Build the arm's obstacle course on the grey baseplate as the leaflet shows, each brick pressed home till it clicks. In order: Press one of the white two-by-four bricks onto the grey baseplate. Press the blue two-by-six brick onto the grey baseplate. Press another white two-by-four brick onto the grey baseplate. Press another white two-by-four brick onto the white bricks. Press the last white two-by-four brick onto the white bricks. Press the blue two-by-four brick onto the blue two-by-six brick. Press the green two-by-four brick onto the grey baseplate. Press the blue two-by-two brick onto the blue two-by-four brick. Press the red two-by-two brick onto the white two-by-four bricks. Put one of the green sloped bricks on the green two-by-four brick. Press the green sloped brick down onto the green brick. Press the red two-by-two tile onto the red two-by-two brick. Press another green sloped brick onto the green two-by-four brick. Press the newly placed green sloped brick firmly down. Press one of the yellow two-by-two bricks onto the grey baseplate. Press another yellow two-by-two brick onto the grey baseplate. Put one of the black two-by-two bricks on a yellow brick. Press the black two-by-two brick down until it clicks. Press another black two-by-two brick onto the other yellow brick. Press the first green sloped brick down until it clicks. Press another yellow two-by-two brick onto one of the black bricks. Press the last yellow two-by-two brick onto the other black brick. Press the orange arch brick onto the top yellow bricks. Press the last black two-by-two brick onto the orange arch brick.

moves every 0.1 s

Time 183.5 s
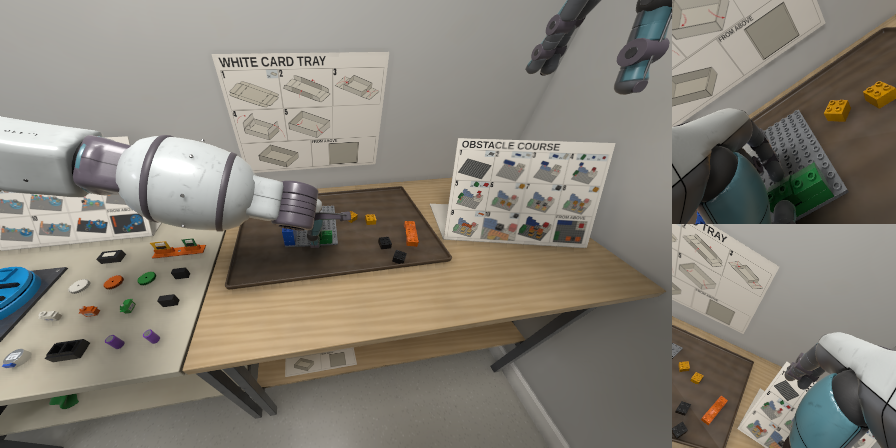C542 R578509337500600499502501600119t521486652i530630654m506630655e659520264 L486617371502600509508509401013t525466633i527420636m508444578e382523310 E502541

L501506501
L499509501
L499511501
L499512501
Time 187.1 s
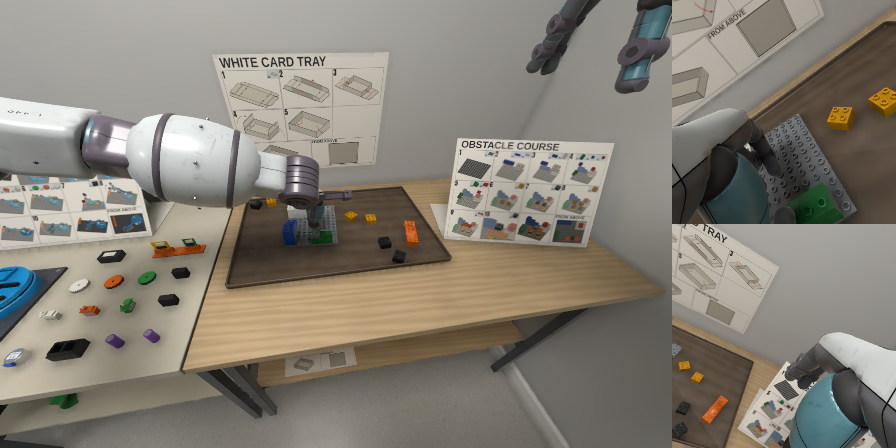C542 R578509337500600499502501600119t521486652i530630654m506630655e659521265 L486613377501600499508499400024t524472631i525410635m508446593e385519312 E502541

L498494501t501503504
L499488500e497492497
L500489500t500501501e499491498
L501494499t500499499
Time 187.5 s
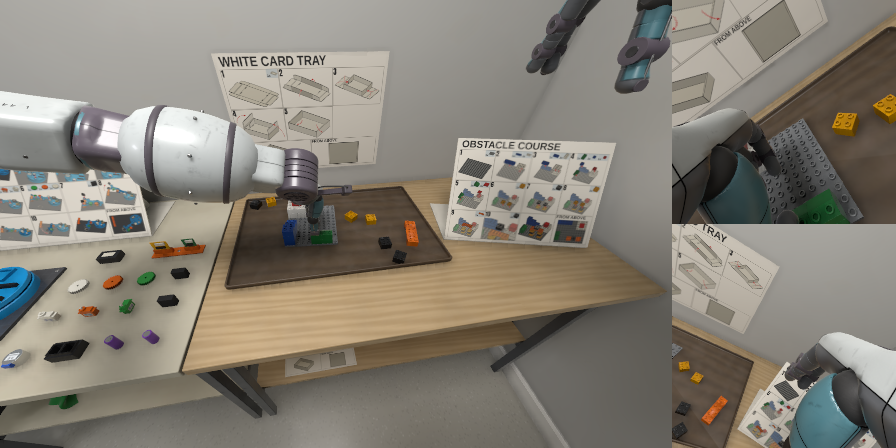C542 R578509337500600499502501600119t521486652i530630654m506630655e659520264 L486609377500600500508500400027t524475635i525410635m508446593e384517311 E502541

Lt500498498
L500501500
hold
hold
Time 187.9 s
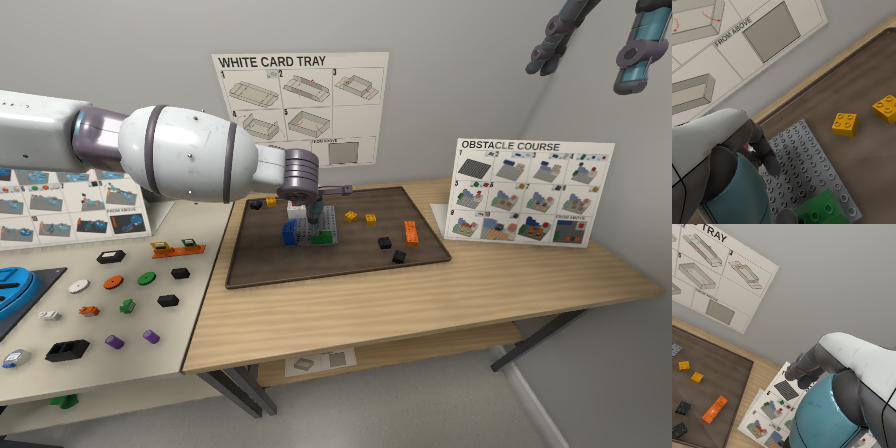C542 R578509337500600499502501600119t521486652i530630654m506630655e659521264 L486609376500600500508500400025t524473633i525410635m508446593e384517311 E502541

L500495500
L500490500
L500488500
L500489500
